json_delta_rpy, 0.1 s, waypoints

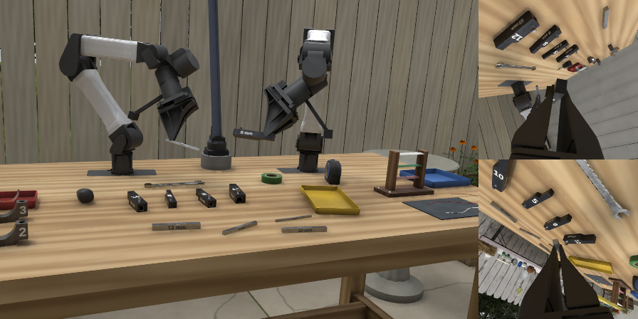R 227 -177 140, 59 25 -77, -78 44 -45, 5. L 391 39 177, -6 -78 -62, 71 -47 52, 12. Camera 1465 -336 360, -94 27 -21, 26 96 5

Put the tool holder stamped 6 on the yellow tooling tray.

{"right": {"position": {"x": 4.5, "y": 5.3, "z": 15.7}, "rotation": {"roll": 1.7, "pitch": -1.4, "yaw": 0.2}, "grip": 0.00}, "left": {"position": {"x": 0.8, "y": 0.4, "z": -0.7}, "rotation": {"roll": 0.2, "pitch": 0.1, "yaw": 0.2}, "grip": 0.02}}
